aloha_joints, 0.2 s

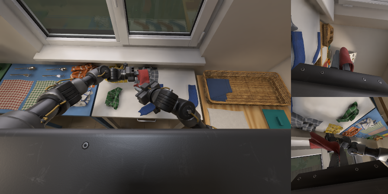R joints 9 10 -45 128 -20 -69 30, 420 40 1076, 60 57 -56, -69 73 0, 5. L joints 44 17 -65 51 -35 49 -75, 566 -4 1001, 6 -100 0, -13 -1 99, 4. Torso joints 930. Base. Head 0 64. Camera 112 0 1604, 43 0 -90, 0 -100 0
[0.764, 0.291, -1.128, 0.881, -0.613, 0.863, -1.317, 0.04, 0.151, 0.176, -0.778, 2.226, -0.353, -1.207, 0.525, 0.05, 0.930, 0.000, 0.000, 0.000, 0.001, 1.121]

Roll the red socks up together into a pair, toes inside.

[0.753, 0.280, -1.092, 0.867, -0.654, 0.859, -1.223, 0.05, 0.144, 0.180, -0.778, 2.219, -0.335, -1.193, 0.507, 0.04, 0.930, 0.000, 0.000, 0.000, 0.001, 1.121]
